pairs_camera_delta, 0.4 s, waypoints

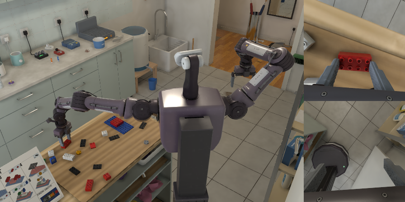R 542 -99 1783, 2 83 56, 100 -4 3, 110. L -532 249 1829, 2 83 56, 40 -52 75, 57. Base. Camera 1270, -2 -83 -56

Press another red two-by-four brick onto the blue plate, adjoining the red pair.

R: position x=+0 y=+0 z=+0 | L: position x=+12 y=-18 z=+2 rotation rx=+0.0 ry=+0.9 rz=+0.5 grip=-10 | base forward=+0 left=+0 turn_left=+0.0
